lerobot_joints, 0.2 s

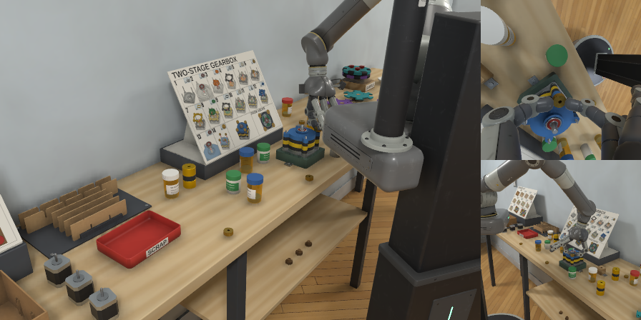R joints 36 54 41 102 -58 65 -169, 539 -44 108, -24 1 -97, -97 6 24, 18, tips 0 -24 158, 30 123 158, 0 17 161, -30 122 159. Torso joints 893. Base. Camera -662 644 647, 85 -29 -44, -32 -95 1
{"j1.pos": 35.8, "j2.pos": 53.8, "j3.pos": 40.7, "j4.pos": 102.2, "j5.pos": -58.0, "j6.pos": 65.2, "j7.pos": -169.0, "grip.pos": 12, "thumb_x.pos": 0.0, "thumb_y.pos": -24.2, "thumb_z.pos": 158.0, "index_x.pos": 30.3, "index_y.pos": 122.9, "index_z.pos": 158.2, "middle_x.pos": 0.0, "middle_y.pos": 17.0, "middle_z.pos": 160.5, "ring_x.pos": -30.3, "ring_y.pos": 122.2, "ring_z.pos": 159.3, "t1.pos": 893.2, "forward.pos": 0.0, "left.pos": 0.0, "turn_left.pos": 0.0}

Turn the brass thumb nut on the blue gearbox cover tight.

{"j1.pos": 35.9, "j2.pos": 53.8, "j3.pos": 40.6, "j4.pos": 102.2, "j5.pos": -57.8, "j6.pos": 65.1, "j7.pos": -168.6, "grip.pos": 2, "thumb_x.pos": 0.0, "thumb_y.pos": -18.5, "thumb_z.pos": 156.1, "index_x.pos": 30.3, "index_y.pos": 119.7, "index_z.pos": 160.8, "middle_x.pos": 0.0, "middle_y.pos": 11.0, "middle_z.pos": 157.5, "ring_x.pos": -30.3, "ring_y.pos": 120.9, "ring_z.pos": 160.1, "t1.pos": 893.2, "forward.pos": 0.0, "left.pos": 0.0, "turn_left.pos": 0.0}
